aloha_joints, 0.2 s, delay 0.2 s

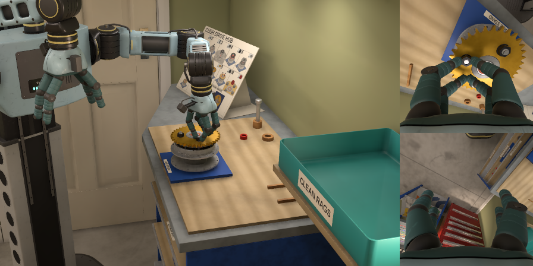R joints 132 17 -126 49 -47 102 114, 560 -192 372, 0 0 -100, 0 100 0, 112, tips 19 -66 131, 19 66 131, -19 66 131, -19 -66 131. L joints 84 57 -81 100 -95 98 -138, 484 281 136, -1 7 -100, -100 0 1, 12, tips 19 14 131, 19 -14 131, -19 -4 128, -19 7 129. Torso joints 717. Base. Camera 1507 -717 785, -66 63 -41, 69 72 0
[1.471, 0.996, -1.409, 1.750, -1.655, 1.709, -2.400, 0.10, 0.019, 0.014, 0.131, 0.019, -0.014, 0.131, -0.019, -0.004, 0.128, -0.019, 0.007, 0.129, 2.304, 0.294, -2.199, 0.863, -0.820, 1.775, 1.992, 1.00, 0.019, -0.066, 0.131, 0.019, 0.066, 0.131, -0.019, 0.066, 0.131, -0.019, -0.066, 0.131, 0.717, 0.000, 0.000, 0.000]

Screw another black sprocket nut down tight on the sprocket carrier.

[1.471, 0.988, -1.409, 1.742, -1.675, 1.688, -2.779, 0.00, 0.019, 0.002, 0.126, 0.019, 0.002, 0.123, -0.019, 0.004, 0.124, -0.019, -0.002, 0.125, 2.303, 0.293, -2.199, 0.861, -0.820, 1.776, 1.991, 1.00, 0.019, -0.066, 0.131, 0.019, 0.066, 0.131, -0.019, 0.066, 0.131, -0.019, -0.066, 0.131, 0.717, 0.000, 0.000, 0.000]
